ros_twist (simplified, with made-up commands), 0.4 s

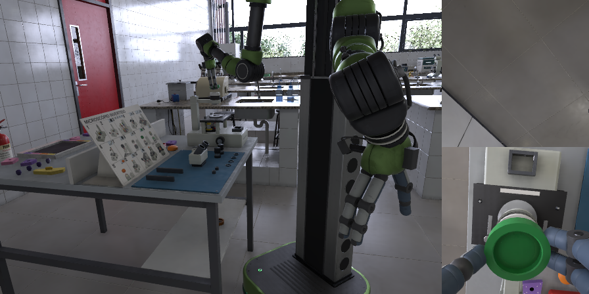R 88 -628 324, -12 7 -99, 57 82 -1, 47, tips 0 -31 144, 12 33 146, -12 32 146. L 443 593 176, 0 0 -100, -100 0 0, 126, tips 0 75 145, 12 -74 147, -12 -74 147. Base. Camera 889 856 438, -47 -84 -27, -87 50 -4

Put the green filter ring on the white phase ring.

right_twist: {linear: {x: 0.004, y: -0.002, z: -0.023}, angular: {x: 0.01, y: 0.01, z: -0.02}}
right_gripper: {position: 0.032}
right_thumb: {thumb_x: 0.000, thumb_y: 0.000, thumb_z: 0.000}
right_index: {index_x: 0.000, index_y: 0.000, index_z: 0.000}
right_middle: {middle_x: 0.000, middle_y: 0.000, middle_z: 0.000}
left_twist: {linear: {x: 0.000, y: 0.000, z: 0.000}, angular: {x: 0.00, y: 0.00, z: 0.00}}
left_gripper: {position: 0.126}
left_thumb: {thumb_x: 0.000, thumb_y: 0.000, thumb_z: 0.000}
left_index: {index_x: 0.000, index_y: 0.000, index_z: 0.000}
left_middle: {middle_x: 0.000, middle_y: 0.000, middle_z: 0.000}
cmd_vel: {linear: {x: 0.000, y: 0.000}, angular: {z: 0.000}}
